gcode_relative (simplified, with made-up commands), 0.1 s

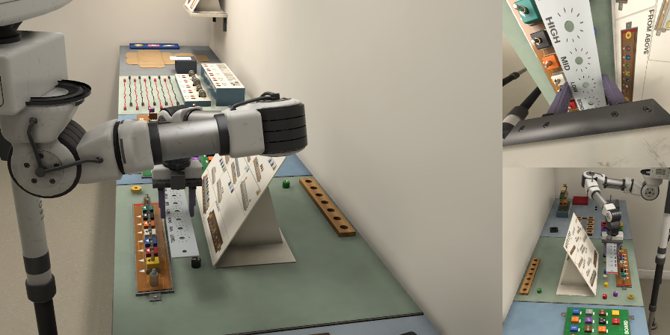R 373 352 83, 0 -1 -100, 97 25 0, 56. Base. Camera 570 -756 670, -2 92 -39, 100 4 4

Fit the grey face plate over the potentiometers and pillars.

G91 G1 X-13.4 Y-4.1 Z0.1 A0.0 B0.0 C0.0 S45.8
